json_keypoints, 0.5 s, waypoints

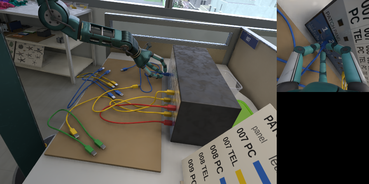R 495 -172 54, 61 -57 -54, -39 -82 42, 21, tips 0 -19 153, 16 9 152, -16 9 152. Base. Camera -55 -687 442, 52 64 -57, 81 -59 7
{"arm": {"points": [421.5, -103.1, 118.5, 503.2, -155.4, 45.1, 487.3, -188.7, 62.3], "thumb": [0.0, -18.7, 153.0], "index": [16.1, 9.3, 152.3], "middle": [-16.2, 9.4, 152.3]}, "base": [0.0, 0.0, 0.000]}

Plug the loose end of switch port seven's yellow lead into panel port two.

{"arm": {"points": [400.0, -83.4, 169.7, 482.5, -134.3, 95.6, 465.1, -170.5, 114.4], "thumb": [0.0, -20.3, 152.7], "index": [17.8, 10.1, 152.3], "middle": [-18.1, 10.3, 152.3]}}
